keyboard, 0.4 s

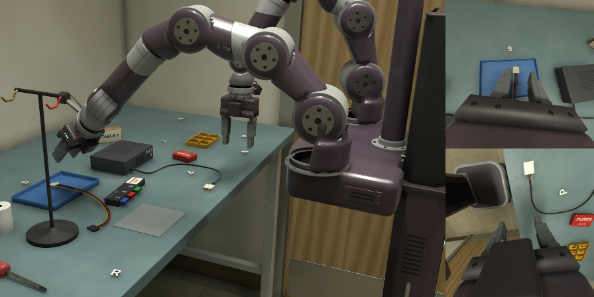R 54 459 1367, -1 100 -5, -93 1 37, 60. L -383 461 1244, -57 70 43, 60 -1 80, 36. Base. Camera 569, 1 33 94, 100 -3 0

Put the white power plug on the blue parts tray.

L> d12 r16 s9
